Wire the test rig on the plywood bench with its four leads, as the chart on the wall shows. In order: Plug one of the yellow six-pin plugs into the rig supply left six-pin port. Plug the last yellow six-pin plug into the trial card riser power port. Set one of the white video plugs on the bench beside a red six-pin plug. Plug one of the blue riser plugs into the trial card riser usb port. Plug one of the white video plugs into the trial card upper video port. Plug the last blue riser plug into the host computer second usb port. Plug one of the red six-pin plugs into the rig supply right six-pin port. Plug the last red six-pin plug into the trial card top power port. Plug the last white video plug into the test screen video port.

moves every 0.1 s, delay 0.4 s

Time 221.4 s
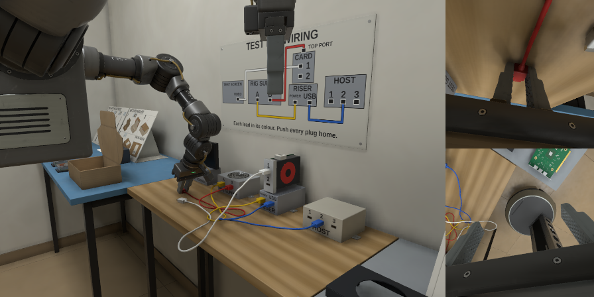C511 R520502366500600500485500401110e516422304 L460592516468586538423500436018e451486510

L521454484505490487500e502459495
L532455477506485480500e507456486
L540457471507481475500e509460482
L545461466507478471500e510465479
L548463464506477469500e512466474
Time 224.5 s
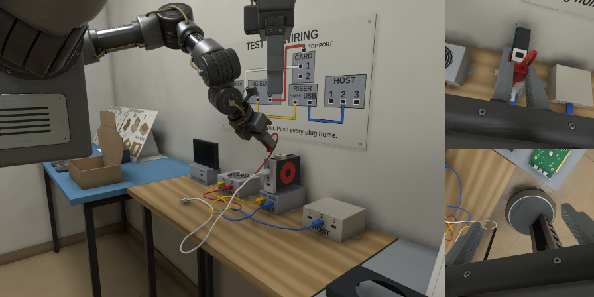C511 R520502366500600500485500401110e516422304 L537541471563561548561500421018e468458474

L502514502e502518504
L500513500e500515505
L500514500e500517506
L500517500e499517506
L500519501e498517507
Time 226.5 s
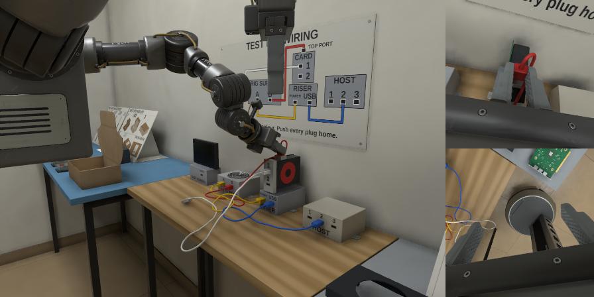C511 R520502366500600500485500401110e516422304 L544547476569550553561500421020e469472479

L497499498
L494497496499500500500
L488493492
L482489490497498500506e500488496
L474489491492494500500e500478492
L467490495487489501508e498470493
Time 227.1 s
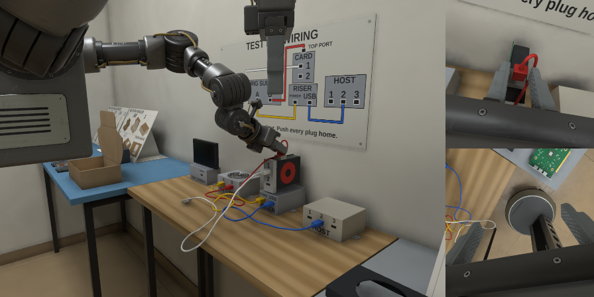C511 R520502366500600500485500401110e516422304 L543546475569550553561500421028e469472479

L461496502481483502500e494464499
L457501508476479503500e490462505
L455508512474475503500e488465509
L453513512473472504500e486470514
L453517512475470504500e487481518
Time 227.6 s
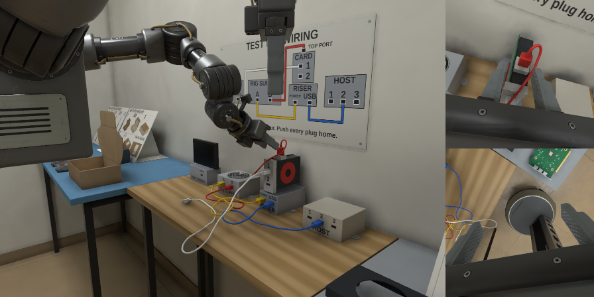C511 R520502366500600500485500401110e516422304 L532542472564556552567491427036e468462477

L453519512476469505500e486493527
L453522511478468506500e487505532
L453525510480468506500e487511534
L452529511482466507500
L453531511484466507500
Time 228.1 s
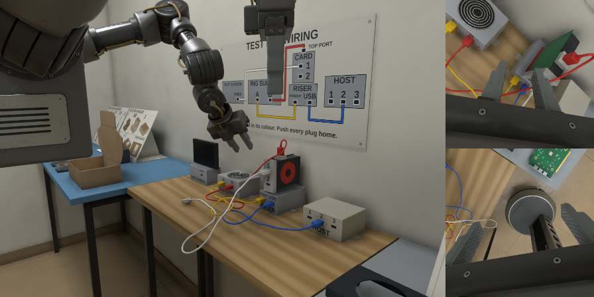C511 R520502366500600500485500401110e516422304 L511547477540579547591472469036e462450484

L453533510486465508500
L454536510488465509500
L456537509490467510500
L462535509492471509500
L471528506495478507500
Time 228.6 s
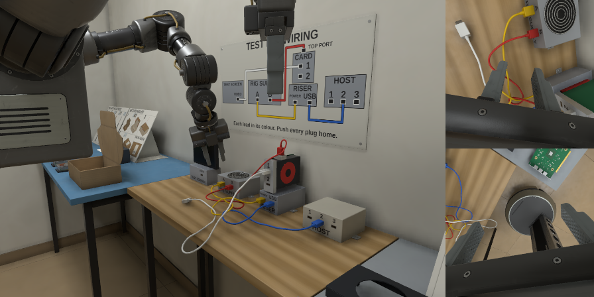C511 R520502366500600500485500401110e516422304 L491558481513593535595478522036e458456497

L480520504497485505500
L490510501499492503500
hold
hold
hold
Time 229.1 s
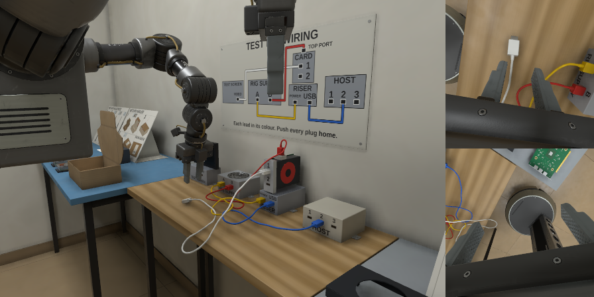C511 R520502366500600500485500401110e516422304 L472574485486597521574496567036e452471509

hold
L499505501e502501497
L498511502501501501497
L497520503502501503500
L496525504503501504500
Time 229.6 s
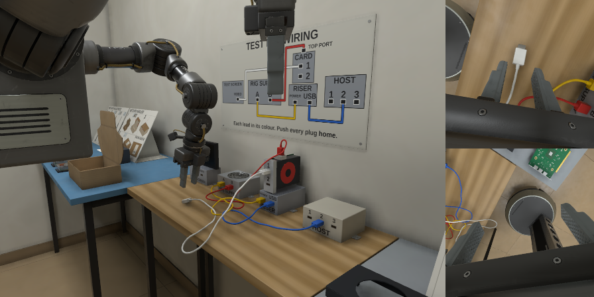C511 R520502366500600500485500401110e516422304 L470576486482597519569499572036e451473510

L496525505
L496521505502500502500
L497516504
L497513502
L497509502
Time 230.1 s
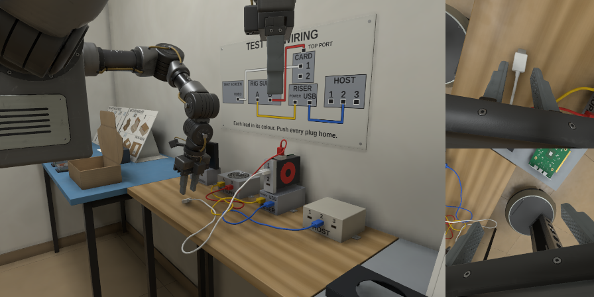C511 R520502366500600500485500401110e516422304 L469584487479595521570500571033e453477508

L498506501
L499504501
hold
L500500500
L500499500500500500467
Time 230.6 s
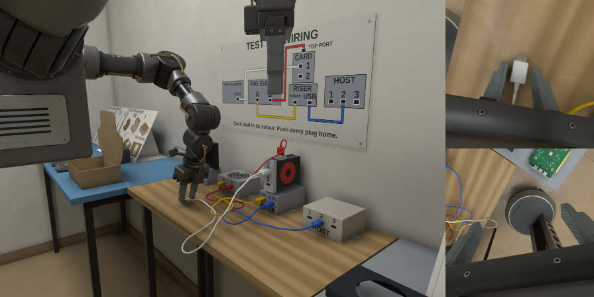C511 R520502366500600500485500401110e516422304 L467591488478595522570500572033e454484507

hold
hold
hold
hold
hold
hold
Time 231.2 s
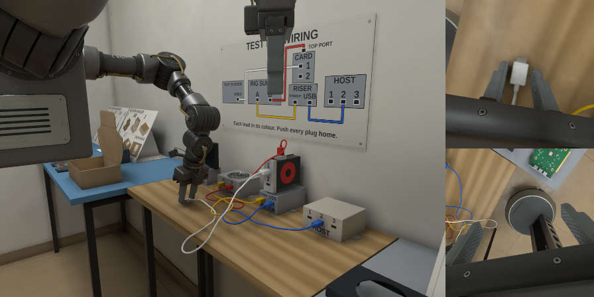C511 R520502366500600500485500401110e516422304 L467591489478595522570500571021e454484507

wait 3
L500494500
L500486500500501500500
L500474502500503499500
L499465505499506499500e493469508
L499462513499514498500
L498467521500523496500
L498476529501532495500
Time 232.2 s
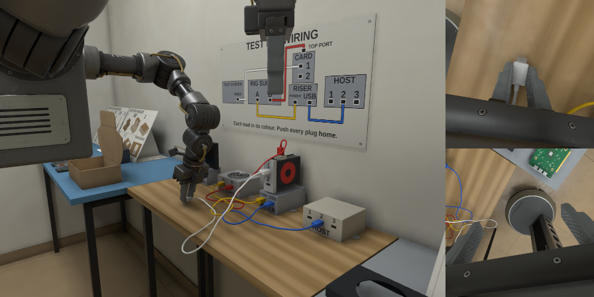C511 R520502366500600500485500401110e516422304 L467588489478595522570500571020e453481508

L498482534502538494500
L498487536504541494500
L497491536506541494500e460497532
L497494536509541495500e455506534
L498496537511540495500e448516536
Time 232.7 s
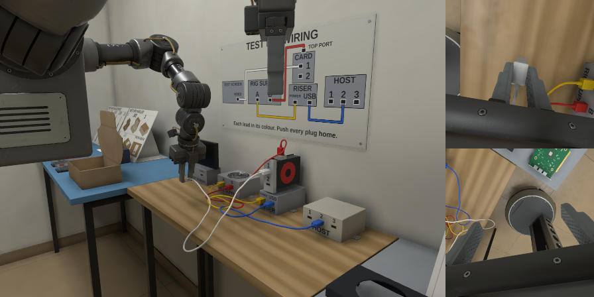C511 R520502366500600500485500401110e516422304 L467573497492596528590495544020e444467517

L498498536513540495500e442525536
L498501535515539496500e434531534
L497504533516536497500e434529528
L498506532517533497500e433526522
L500511528516529497500e437525516
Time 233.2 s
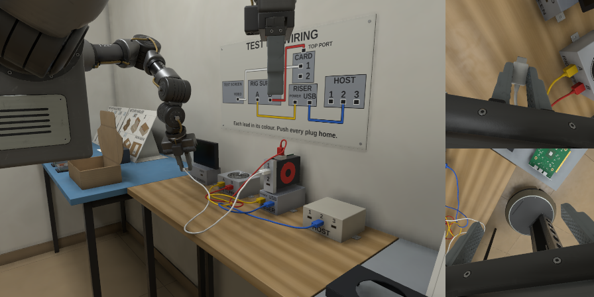C511 R520502366500600500485500401110e516422304 L466570514521591535596486478020e422470532

L502518526514524497500e444527510
L505523521510517498500e459530505
L508527517506509498500e476531501
L509525510
L507520506501502499500
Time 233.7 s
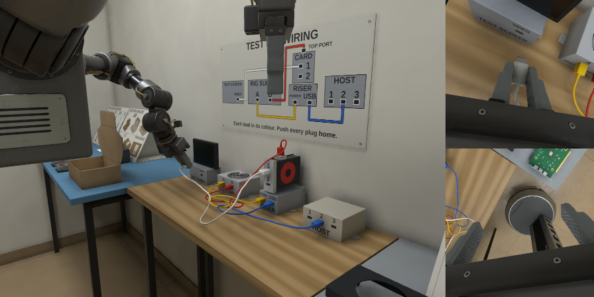C511 R520502366500600500485500401110e516422304 L465573529545580539570496429020e394483541

L505512501
L502505500
hold
hold
hold
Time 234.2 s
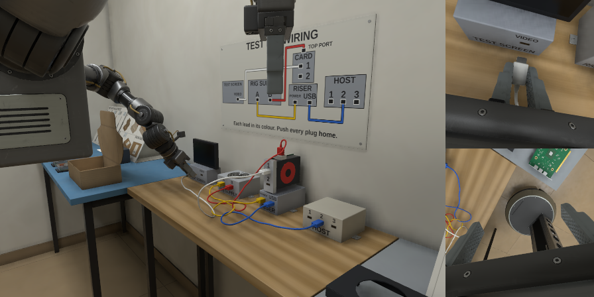C511 R520502366500600500485500401110e516422304 L468583535551577540561500421020e388492541

L503500502
L506500504
L509500507
L511499509
L512499509
L511499508
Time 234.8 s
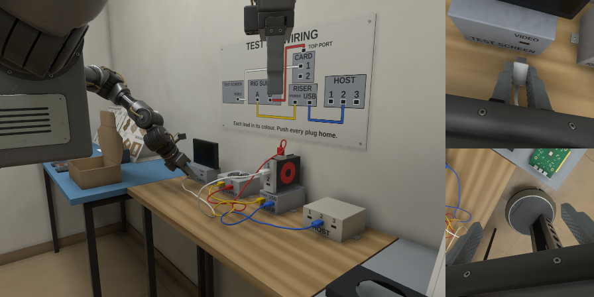C511 R520502366500600500485500401110e516422304 L469584536551576539561500420020e389492541

L510500507
L510499508
L512500509500499499500
L513500510
L511500508
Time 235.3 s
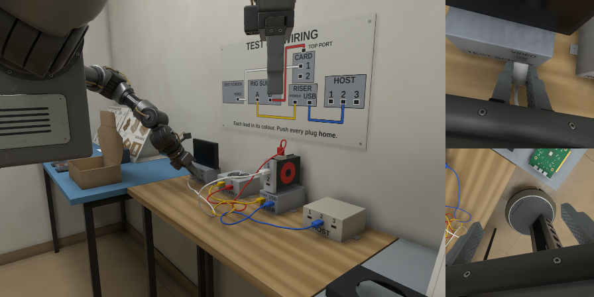C511 R520502366500600500485500401110e516422304 L473584539551577539560500420020e392492541

hold
L507500506
L504500504
L501499501
L499499500
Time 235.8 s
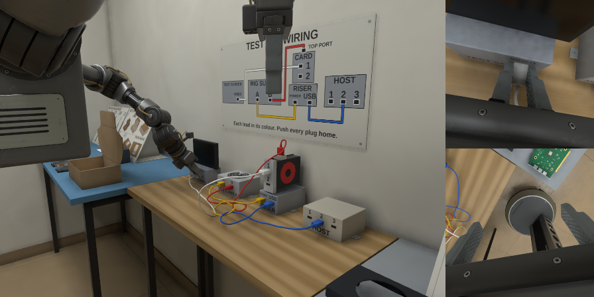C511 R519502366501600500485500401110e516422305 L474584540550578538561500420020e393492541

hold
L500499499
L500499499
R500500500
L499499500
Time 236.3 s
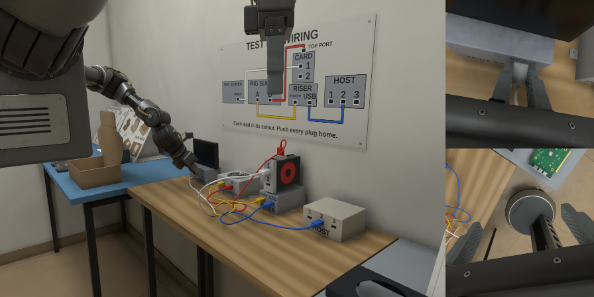C511 R520502366500600500485500401110e516422304 L474584540551577539561500421020e393492541

hold
hold
L499499499500500500510
L500499499
hold
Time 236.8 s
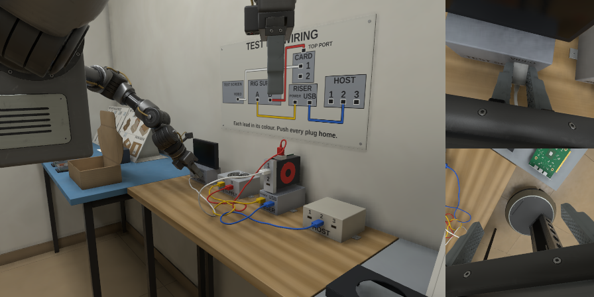C511 R520502366500600500485500401110e516422304 L474584540551577539561500421020e392493541

L500500500
hold
hold
L498498499
L496494497
L493485494e495489502
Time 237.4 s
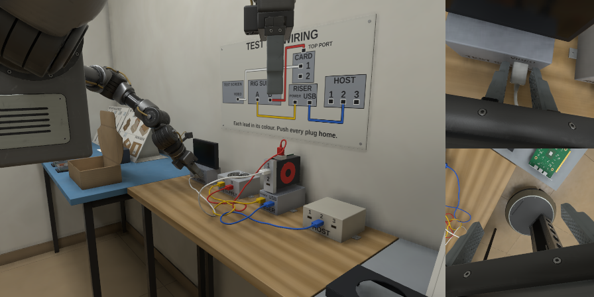C511 R520502366500600500485500401110e516422305 L474584540551577539561500421030e392492541

L490477492500500500503
L486469490
L483463487500500500517
L478459483
L474458480500500500514
L472460479
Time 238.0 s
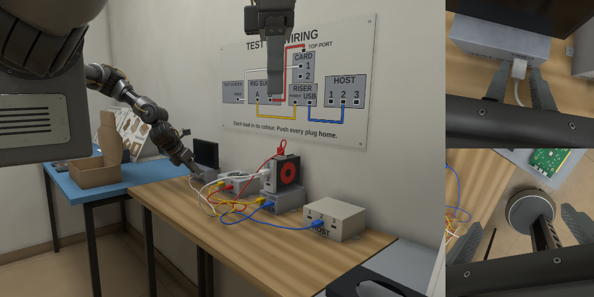C511 R520502366500600500485500401110e516422305 L472579538551577539561499421030e390489541

L473465480e496473501
L479474485e502477500
Re500500500 L486483490e505483499
L493491495e504492501
hold
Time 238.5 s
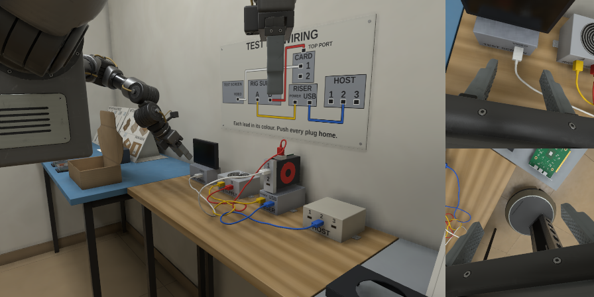C511 R520502366500600500485500401110e516422305 L461561530552576538561499420060e382480543

hold
hold
hold
L500500500
hold
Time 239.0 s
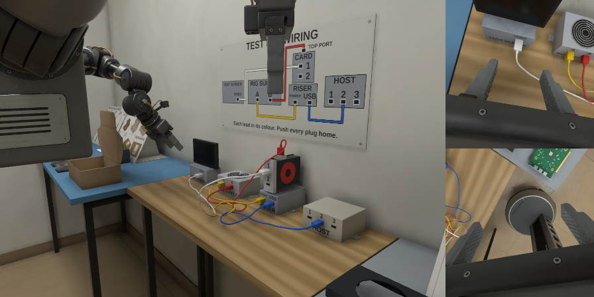C511 R520502366500600500485500401110e516422305 L455553525552576539561499421060e382473542

hold
hold
hold
hold
hold
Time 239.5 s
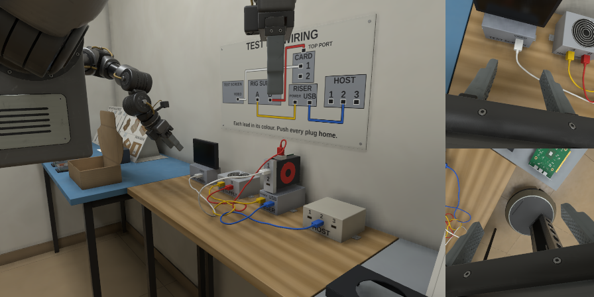C511 R520502366500600500485500401110e516422304 L455553525551577539561499421060e382473542

hold
hold
hold
hold
hold
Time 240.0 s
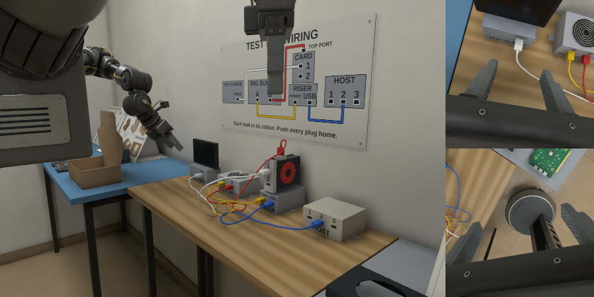C511 R520502366500600500485500401110e516422304 L455553525551577539561499421060e382473542

done
